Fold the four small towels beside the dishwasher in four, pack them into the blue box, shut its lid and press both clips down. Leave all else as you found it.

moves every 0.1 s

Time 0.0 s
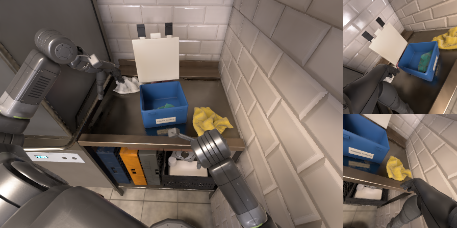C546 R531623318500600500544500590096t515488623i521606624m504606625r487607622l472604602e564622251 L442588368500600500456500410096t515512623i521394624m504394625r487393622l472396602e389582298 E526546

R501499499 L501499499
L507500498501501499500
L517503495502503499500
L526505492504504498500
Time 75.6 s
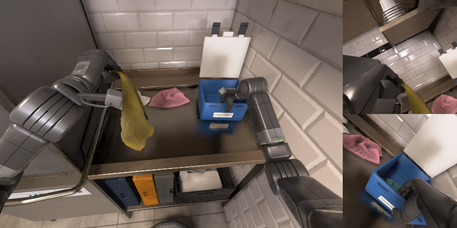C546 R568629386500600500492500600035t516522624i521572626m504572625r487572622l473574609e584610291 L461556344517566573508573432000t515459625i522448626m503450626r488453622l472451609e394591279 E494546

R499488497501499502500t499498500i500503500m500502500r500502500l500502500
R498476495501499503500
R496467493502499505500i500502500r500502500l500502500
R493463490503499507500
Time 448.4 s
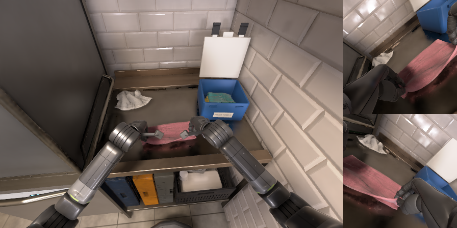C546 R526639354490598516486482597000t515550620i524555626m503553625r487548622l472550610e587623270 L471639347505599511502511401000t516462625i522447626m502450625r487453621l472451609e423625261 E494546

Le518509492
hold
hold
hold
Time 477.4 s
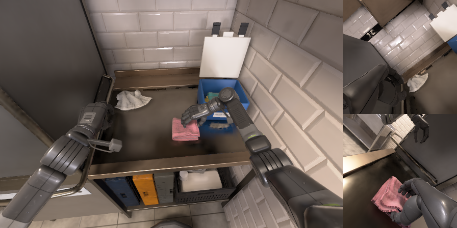C546 R526643368476597508404478485055t515512624i521581625m504582625r487582622l473584609e576607297 L445600342499579561501561421019t515470624i521436625m504436625r487436622l472435609e395615245 E494546

R503486498499501498500
R499484499499501496500
R495486500499501494500
R492490500498501493500
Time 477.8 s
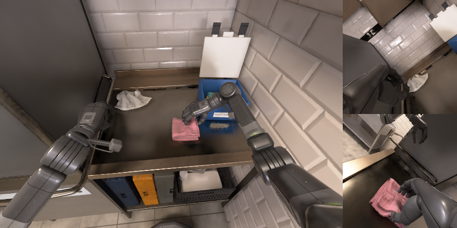C546 R526637368482598507402483486055t515512624i521581625m504582625r487582622l473584609e577606299 L445600342499579561501561421019t515470624i521436625m504436625r487436622l472435609e395615245 E494546

R487494500498502492500
R483497500499503491500
R482499500499503491500
R482500501498503491500
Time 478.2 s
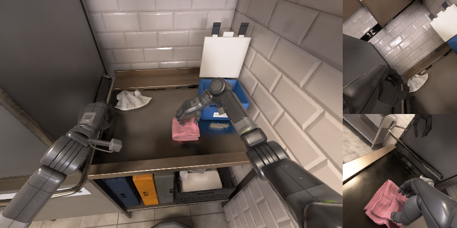C546 R520636368495600505401496490055t515512624i521581625m504582625r487582622l473584609e573603302 L445600342499579561501561421019t515470624i521436625m504436625r487436622l472435609e395615245 E494546

R482500500498503491500
R482500500499503491500
R481500500499503490500
R482499500499503491500
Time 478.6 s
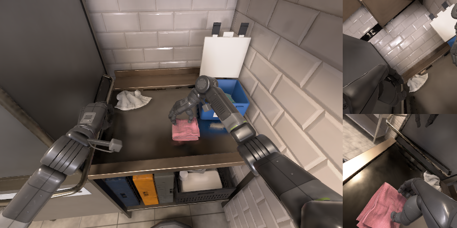C546 R513637369510599502401510495055t515512624i521581625m504582625r487582622l473584609e565600305 L445600342499579561501561421019t515470624i521436625m504436625r487436622l472435609e395615245 E494546

R487499500499502493500
R492499500500501496500
R497500499500501498500
hold
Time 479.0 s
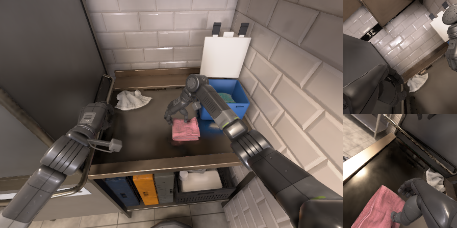C546 R509637369517598500402517497055t515512624i521581625m504582625r487582622l473584609e561598307 L445600341499579561501561421019t515470624i521436625m504436625r487436622l472435609e395615245 E494546

hold
hold
R499501499500501499500t500507500i500495500m500495500r500495500l500496500
R497504499500502498500
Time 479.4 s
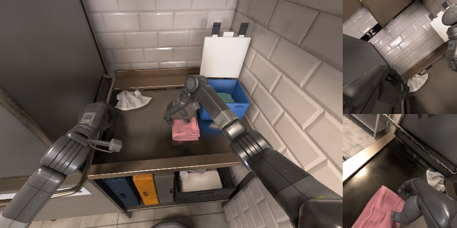C546 R508637369519598500402519498050t515515624i521579625m504580625r487579622l473582610e561598307 L445600341499579561501561421019t515470624i521436625m504436625r487436622l472435609e395615245 E494546

R496507499500503497500i500495500m500495500r500495499
R496508498500504496500t500504500i500495500m500495500r500496499l500496500
R496509498500505496500t500503500i500498500m500499500r500497500l500495500
R497509498500504497500t501515497i500492499m500497499
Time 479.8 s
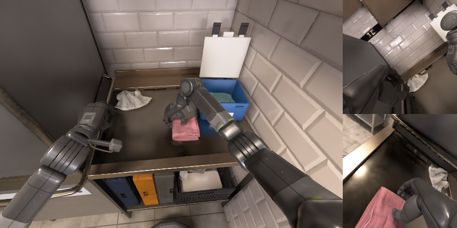C546 R507641368524597498403524504039t515520624i521574625m504575625r487574622l473577609e559599307 L445600341499579561501561421019t515470624i521436625m504436625r487436622l472435609e395615245 E494546

R498510498t500502500i500498500m500499500
R499510499t501511498i500493499m500495500
R501510499t499493502i500503501m500499501
R501510499t500494501
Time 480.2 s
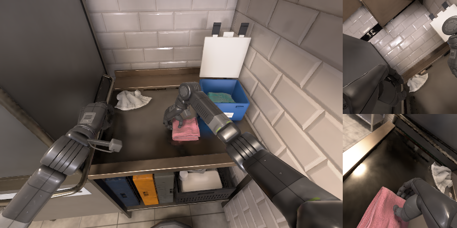C546 R506646368525597498403525505030t515526624i521570625m504572625r487574622l473576609e558600306 L445600341499579561501561421019t515470624i521436625m504436625r487436622l472435609e395615245 E494546

R501507499
R501504499t500496500
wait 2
Rt500499500
Rt500499500
Rt500502500i500496500m500497500r500497500l500499500
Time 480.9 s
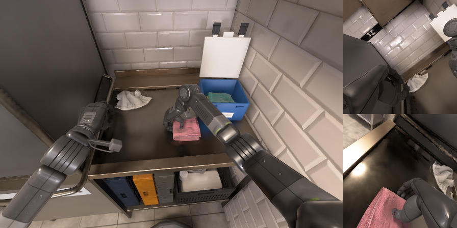C546 R506648368525597498403525505038t515520624i521573626m504573625r487574622l473576609e557601306 L445600342499579561501561421019t515470624i521436625m504436625r487436622l472435609e395615245 E494546

R501500499500500498500t500505500i500494500m500495500r500494500l500496500
R502500499500500496500i500494500m500495500
R502499499500500496500t500504500i500494500m500495500r500494500l500496500
R502499499500500496500t500504500i500493500m500495500r500494500l500496500
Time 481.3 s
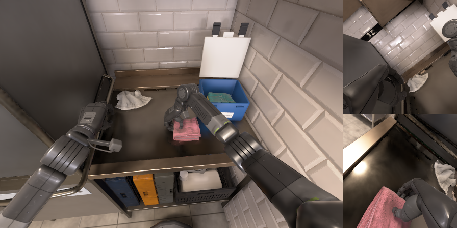C546 R507648368529596498404529505028t515524624i521566626m504568625r487568622l473572609e557600306 L445600342499579561501561421019t515470624i521436625m504436625r487436622l472435609e395615245 E494546

R502499499500500495500t500504500i500493500m500495500r500494500l500495500
R502499499500500494500t500504500i500493500m500495500r500494500l500495500
R502500499500500493500t500505500i500493500m500494500r500494500l500495500
R502500499500500494500t500506500i500492499m500494500r500494500l500494500
